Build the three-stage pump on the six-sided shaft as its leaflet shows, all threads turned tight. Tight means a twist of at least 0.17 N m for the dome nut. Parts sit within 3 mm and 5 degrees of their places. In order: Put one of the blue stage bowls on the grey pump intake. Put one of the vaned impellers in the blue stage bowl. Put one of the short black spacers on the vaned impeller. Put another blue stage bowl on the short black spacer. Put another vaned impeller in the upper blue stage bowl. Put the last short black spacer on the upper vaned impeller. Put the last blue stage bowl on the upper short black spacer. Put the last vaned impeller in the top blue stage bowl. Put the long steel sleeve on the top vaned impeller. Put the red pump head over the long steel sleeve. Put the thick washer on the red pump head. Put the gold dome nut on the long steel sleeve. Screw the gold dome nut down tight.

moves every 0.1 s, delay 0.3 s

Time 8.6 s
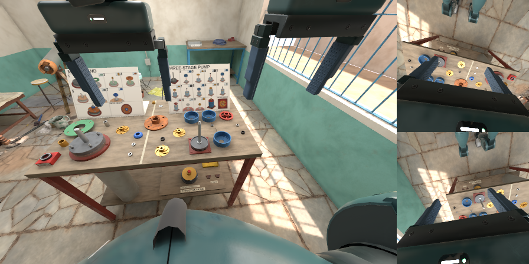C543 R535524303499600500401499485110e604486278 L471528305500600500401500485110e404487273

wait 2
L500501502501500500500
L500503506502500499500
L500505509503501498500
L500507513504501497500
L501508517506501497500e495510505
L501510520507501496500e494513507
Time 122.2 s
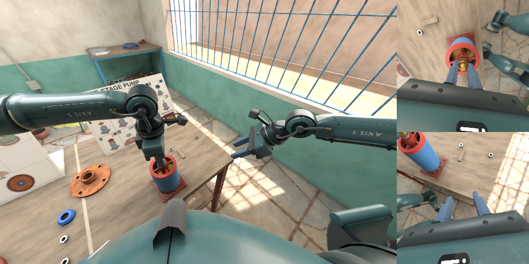C543 R532594328439577520531499595046e626531277 L470588313500600500492500400021e398531289

L501500500500554500500
L500500500500554500500
L500500500499554500500
L500500500499554500500
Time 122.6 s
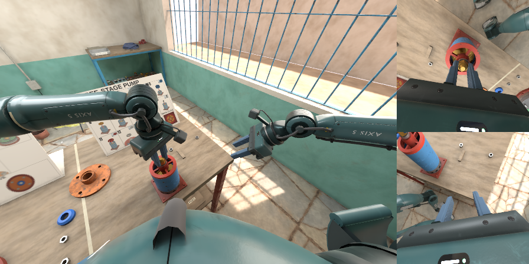C543 R532593328439577520531499595046e626531277 L470588313500600500430500429021e398531289

L500500500500554500500
L500500500500554500500
L500500500500553500500e500499500
L500500500500553500500
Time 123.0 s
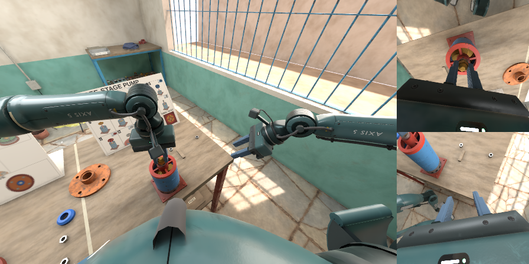C543 R532593328439577520531499595046e626531277 L470588313500600500400500502021e398532290

L500500500500550500500
L500500500500532500500
hold
L500500500499502500500
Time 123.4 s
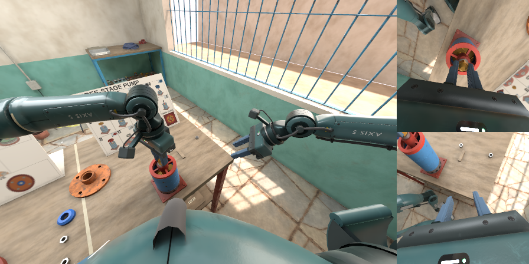C543 R532594328439577520531499595046e626531277 L470589313500600500432499573021e398533290

hold
hold
L500500500500500500510
hold
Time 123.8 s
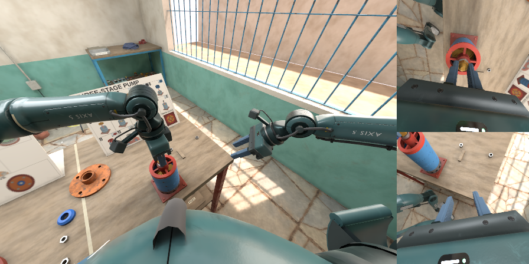C543 R532594328439577520531499595046e626531277 L470589313500600500447500585021e398533290

hold
hold
L500500500500496500500
L500500500500477500500
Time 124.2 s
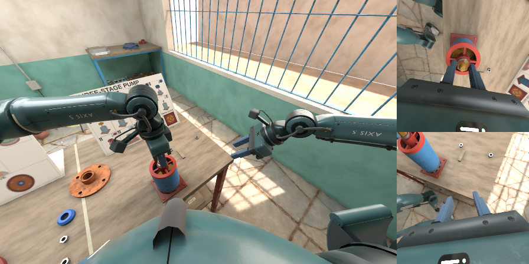C543 R532594328439577520531499595046e626531277 L470589313500600500447500585031e398533290

L500500500500458500500
L500500500500449500500e500498500
L500500500500446500500
L500500500500446500500
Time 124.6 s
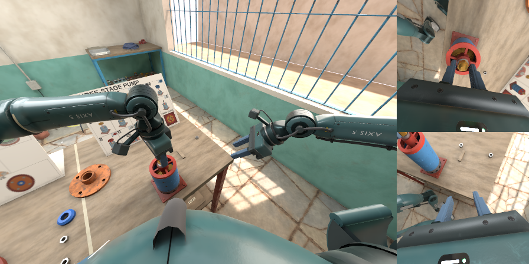C543 R532594328439577520531499595046e626531277 L470589313500600500422500563031e398533290

L500500500500446500500
L500500500500446500500e501495500
L500500500500447500500
L500500500500447500500
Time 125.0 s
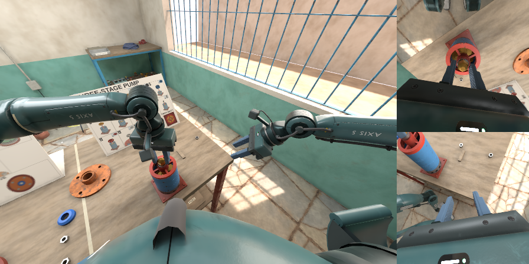C543 R532594328439577520531499595046e626531277 L470589313500600500403500477031e398533290

L500500500500446500500
L500500500500446500500
L500500500500446500500
L500500500500447500500
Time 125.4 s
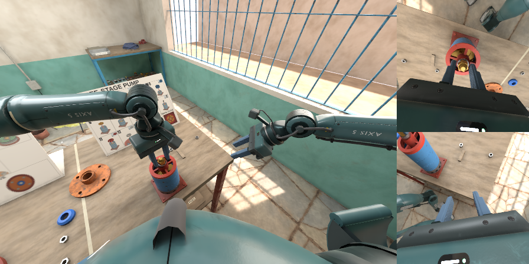C543 R532593328439577520531499595046e626531277 L470589313500600500440500420031e398532290

L500500500500447501500e500495500
L500500500500446501500
L500499500500446500500
L500500500500447500500
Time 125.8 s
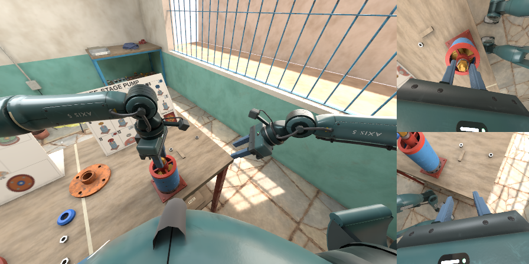C543 R532593328439577520531499595046e626531277 L470589313500600500516500401031e398531289

L500500500500447500500
L500500500500446500500
L500500500500446501500
L500500500500447501500e500495500
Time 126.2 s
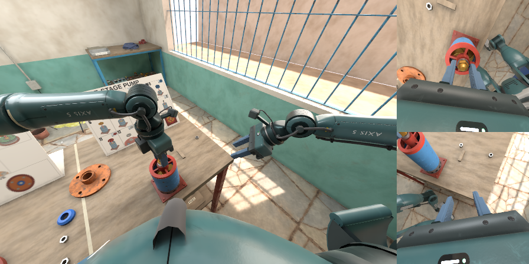C543 R532593328439577520531499595046e626531277 L470588313500600500582500443031e398530289

L500500500500446500500
L500500500500446500500
L500500500500447500500
L500500500500447500500
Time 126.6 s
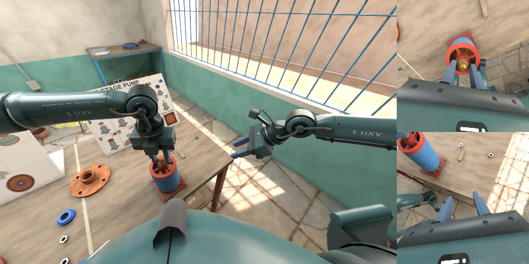C543 R532594328439576520531499595046e626531277 L470589313500600500598500520031e398529289

L500500500500450501500e500496500
L500500500500468501500
hold
hold
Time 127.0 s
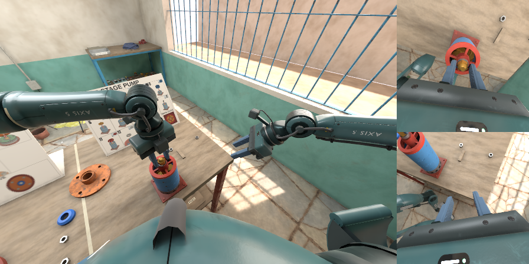C543 R532594328439577520531499595046e626531277 L470589313500600500555500583031e398528289

L500500500500500500481
hold
hold
hold
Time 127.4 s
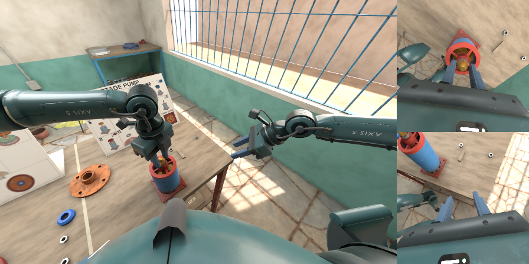C543 R532594328439577520531499595046e626531277 L470589313500600500546500589028e399528289

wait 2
L500500500500523499500
L500500500500545499500
L500500500500553500500
L500500500500554500500e500499500
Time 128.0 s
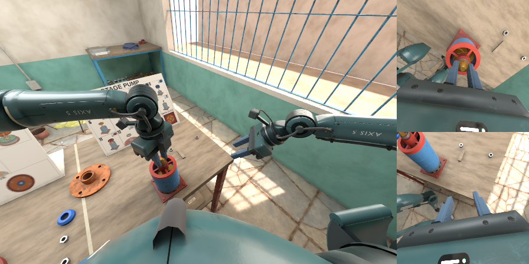C543 R532594328439577520531499595046e626531277 L470589313500600500558500582021e399528289

L500500500500554500500
L500500500500554500500
L500500500500555500500
L500500500500555500500
